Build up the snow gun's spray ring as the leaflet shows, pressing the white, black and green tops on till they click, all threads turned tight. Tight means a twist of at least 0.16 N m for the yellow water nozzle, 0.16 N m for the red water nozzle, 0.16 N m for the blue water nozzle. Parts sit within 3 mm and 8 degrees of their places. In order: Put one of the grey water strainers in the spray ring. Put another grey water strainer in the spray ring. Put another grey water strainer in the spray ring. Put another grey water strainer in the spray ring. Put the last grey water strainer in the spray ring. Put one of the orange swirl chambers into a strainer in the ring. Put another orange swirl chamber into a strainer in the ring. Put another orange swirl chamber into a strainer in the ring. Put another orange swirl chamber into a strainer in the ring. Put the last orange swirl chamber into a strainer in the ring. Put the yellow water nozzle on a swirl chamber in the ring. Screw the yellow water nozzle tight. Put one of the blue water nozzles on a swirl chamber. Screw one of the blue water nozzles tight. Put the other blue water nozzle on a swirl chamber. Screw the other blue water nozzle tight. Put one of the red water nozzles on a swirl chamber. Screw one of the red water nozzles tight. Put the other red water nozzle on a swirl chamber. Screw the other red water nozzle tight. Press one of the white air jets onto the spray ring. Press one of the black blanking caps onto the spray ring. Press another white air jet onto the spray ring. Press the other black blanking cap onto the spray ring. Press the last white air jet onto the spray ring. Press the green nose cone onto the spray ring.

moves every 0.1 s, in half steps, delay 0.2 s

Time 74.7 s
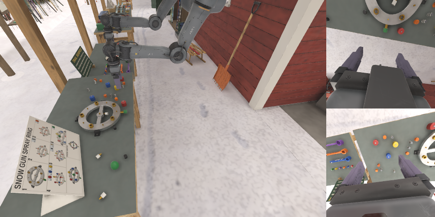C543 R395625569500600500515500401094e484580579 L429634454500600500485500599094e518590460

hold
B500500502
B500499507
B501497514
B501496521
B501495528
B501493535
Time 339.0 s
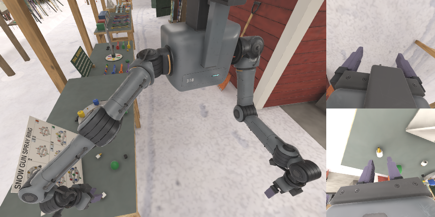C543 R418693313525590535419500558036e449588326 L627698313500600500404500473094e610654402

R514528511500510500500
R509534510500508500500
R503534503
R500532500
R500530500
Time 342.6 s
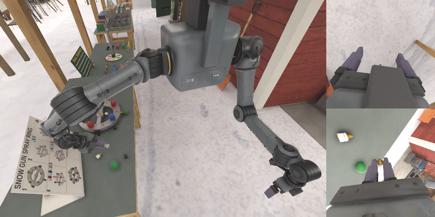C543 R415681374554577536536441572018e431574337 L627698313500600500404500473094e610654402

R493496583538544510500
R494496585540544509500
R495496583540542509500
R493496583540540509500
R493496583543540510500
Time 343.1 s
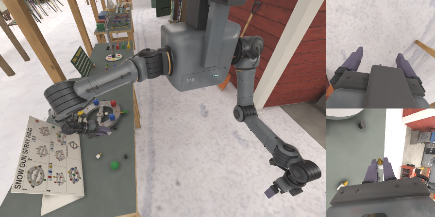C543 R413680397563569536564428525018e419576349 L627698313500600500404500473094e610654402

R493496583545540510500
R493496583545538510500
R493498583545536510500
R493498583546536509500
R495500583546534509500
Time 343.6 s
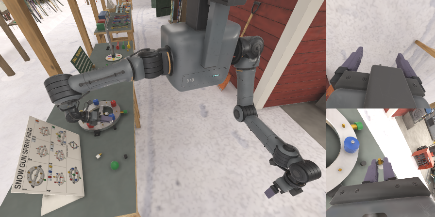C543 R411679420571560536570436469018e408579365 L627698313500600500404500473094e610654402

R495504583548534509500
R492510581548532509500
R492518579548530509500
R493532575546526509500
R494546564542524509500
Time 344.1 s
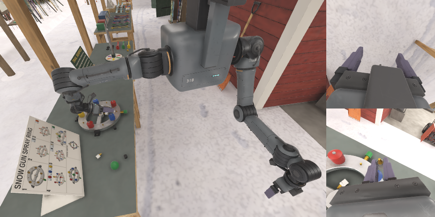C543 R409680443579550536556467424018e401583385 L627698313500600500404500473094e610654402

R497548540531516508500
R501544518520508505500
R499526502509502502500
hold
R498500501
